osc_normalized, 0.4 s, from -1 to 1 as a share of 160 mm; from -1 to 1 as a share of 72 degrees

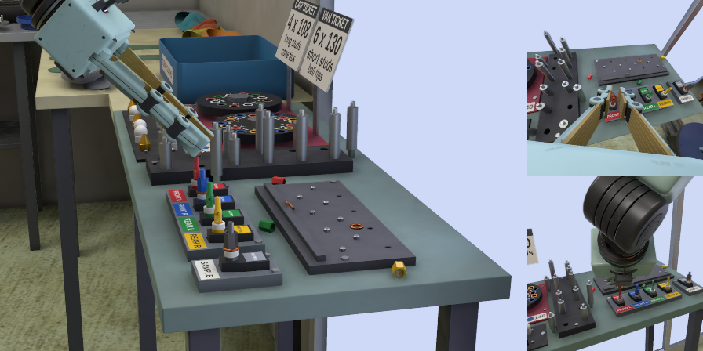R 771 -386 902, -24 -67 -70, -94 34 0, 17. Camera -410 -229 1208, 93 -20 -29, -21 -98 0

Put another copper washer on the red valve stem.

[-0.003, -0.001, -0.051, 0.000, 0.000, 0.000, 0.82]
